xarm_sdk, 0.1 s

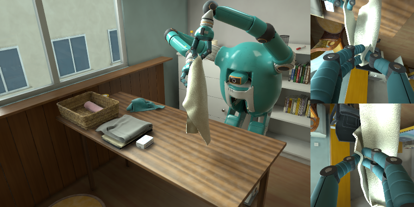R 596 -60 1113, 77 47 -44, -53 84 -4, 0, tips 0 -11 147, 12 7 148, -12 6 148. L 616 8 1266, 43 1 -90, -20 98 -8, 0, tips 0 10 145, 12 -3 145, -12 -4 146. Base. Camera 1610 655 1557, -66 -63 -40, -67 74 -6
right.set_servo_cartesian([596.2, -60.1, 1113.3, -175.3, 63.9, -143.5])
right.set_gripper_position(0)
right.move_thumb(0.0, -10.8, 146.9)
right.move_index(11.5, 6.8, 147.6)
right.move_middle(-11.5, 5.8, 148.0)
left.set_servo_cartesian([615.6, 7.7, 1265.7, -174.9, 25.3, -166.4])
left.set_gripper_position(0)
left.move_thumb(0.0, 9.9, 144.9)
left.move_index(11.5, -3.1, 145.4)
left.move_middle(-11.5, -3.7, 146.3)
base.move(0.0, 0.0, 0.0)

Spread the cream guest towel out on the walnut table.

right.set_servo_cartesian([600.4, -68.0, 1118.0, -165.6, 61.6, -133.8])
right.move_thumb(0.0, 7.1, 138.9)
right.move_index(11.5, -7.1, 141.3)
right.move_middle(-11.5, -8.2, 141.2)
left.set_servo_cartesian([619.4, 14.9, 1264.4, -180.0, 27.7, -174.0])
left.move_thumb(0.0, -0.8, 139.9)
left.move_index(11.5, 4.7, 142.6)
left.move_middle(-11.5, 4.4, 142.6)
base.move(0.0, -0.2, 0.0)
